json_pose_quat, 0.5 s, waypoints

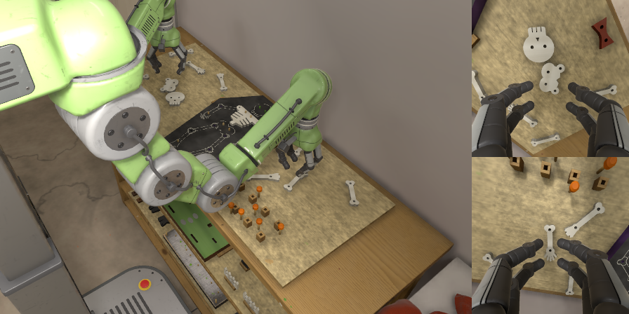R 537 -170 84, 0 0 -100, -23 97 0, 21, tips 18 -18 147, 18 19 146, -18 19 147, -18 -18 146. L 490 410 84, 1 1 -100, -78 63 0, 54, tips 18 35 146, 18 -35 147, -18 -35 147, -18 35 146. Base. Camera -52 -669 893, 42 55 -72, 80 -60 2
{"right": {"position": [0.537, -0.170, 0.084], "rotation": [0.000, -0.117, 0.993, 0.000], "gripper": 0.021, "thumb": [0.018, -0.018, 0.147], "index": [0.018, 0.019, 0.146], "middle": [-0.018, 0.019, 0.147], "ring": [-0.018, -0.018, 0.146]}, "left": {"position": [0.490, 0.410, 0.084], "rotation": [0.004, -0.431, 0.902, 0.002], "gripper": 0.054, "thumb": [0.018, 0.035, 0.146], "index": [0.018, -0.035, 0.147], "middle": [-0.018, -0.035, 0.147], "ring": [-0.018, 0.035, 0.146]}, "base": [0.000, 0.000, 0.000]}

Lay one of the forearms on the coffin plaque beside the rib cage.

{"right": {"rotation": [-0.001, -0.117, 0.993, 0.000], "thumb": [0.018, -0.019, 0.146], "middle": [-0.018, 0.019, 0.146]}, "left": {"position": [0.508, 0.416, 0.079], "rotation": [0.003, -0.490, 0.872, 0.002], "gripper": 0.039, "thumb": [0.018, 0.026, 0.146], "index": [0.018, -0.025, 0.147], "middle": [-0.018, -0.025, 0.147], "ring": [-0.018, 0.026, 0.146]}}
